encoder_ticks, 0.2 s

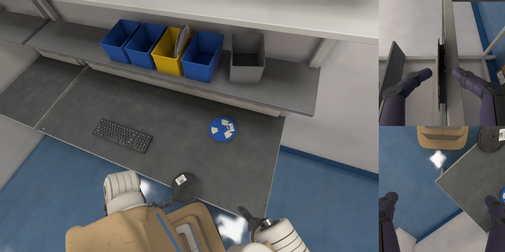R joints 154 -18 -123 70 -55 72 93, 346 5 492, 0 0 -100, 0 100 0, 126, tips 0 -74 146, 0 74 147. L joints -32 -3 -6 34 26 90 23, 90 255 7, 100 -7 -1, -1 -3 -100, 29, tips 0 23 146, 0 -22 147. Torso joints 436. Camera 258 85 1105, 8 47 -88, 92 -38 -12
3795,1845,645,2847,1418,2867,3108,126,0,-74,146,0,74,147,1680,2016,1976,2430,2349,3074,2304,29,0,23,146,0,-22,147,436

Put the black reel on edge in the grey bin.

3793,1846,646,2848,1417,2864,3109,126,0,-74,146,0,74,147,1698,2021,1959,2452,2391,3035,2318,29,0,23,146,0,-23,147,436
